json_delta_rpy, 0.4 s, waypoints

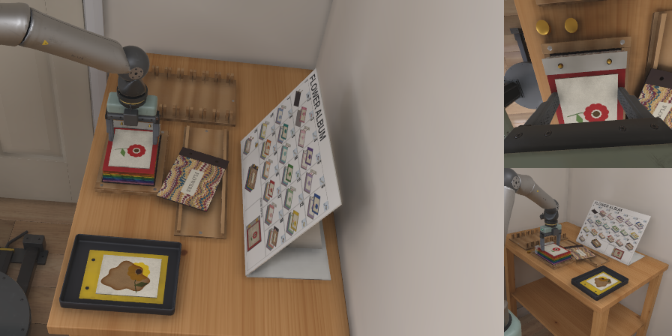R 490 214 57, 1 0 -100, 100 1 1, 95. Camera 633 -842 1093, 10 69 -72, 99 -1 13

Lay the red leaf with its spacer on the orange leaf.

{"arm": {"position": {"x": 0.0, "y": 0.0, "z": -3.0}, "grip": 0.78}}
